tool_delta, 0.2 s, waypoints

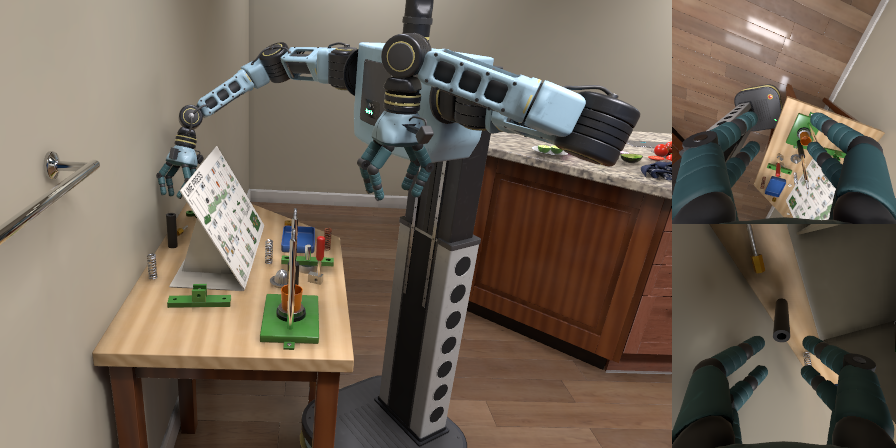R -429 532 1430, -14 92 -37, 93 -1 -37, 39, tips 19 -28 131, 19 27 132, -19 27 131, -19 -27 131. L 119 289 866, 1 100 0, -93 1 -37, 54, tips 18 35 131, 19 -35 131, -19 -36 131, -19 35 131. Base. Camera 1455, 2 39 92, 100 -6 0

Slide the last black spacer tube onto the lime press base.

R512499527507498514501i500500500m500501500r500499500 L500500500500500500500i500500500m500501500r500500500
